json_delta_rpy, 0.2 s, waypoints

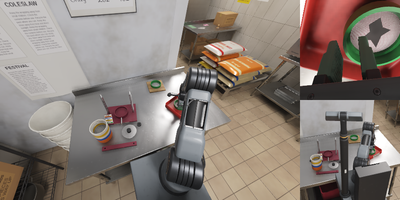R 465 -257 55, 3 -2 -100, 88 -48 4, 26. Base. Head -18 48. Camera 15 142 747, 63 -21 -75, -31 -95 0

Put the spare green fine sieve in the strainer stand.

{"arm": {"position": {"x": 21.9, "y": 5.7, "z": 11.9}, "rotation": {"roll": -3.1, "pitch": -3.6, "yaw": 7.1}}}
